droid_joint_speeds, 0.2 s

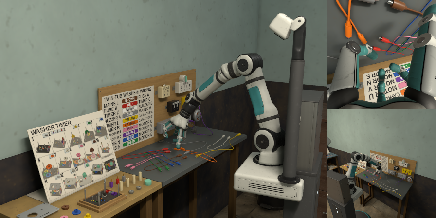R joints 21 15 113 39 37 -78, 616 -110 70, 45 23 -86, 76 41 51, 39, tips 0 -27 132, 112 -36 130, 16 23 132, -16 22 133, -113 -37 129. Torso joints 528. Base. Camera -268 1811 721, 42 -88 -22, -90 -43 0

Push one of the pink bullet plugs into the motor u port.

[-0.43, 0.08, -0.25, -0.66, 0.46, 0.12, 0.75, 0.000, 0.000, 0.000, 0.000, 0.000, 0.000, 0.000, 0.000, 0.000, 0.000, 0.000, 0.000, 0.000, 0.000, 0.000, 0.000, 0.000, 0.000, 0.00]
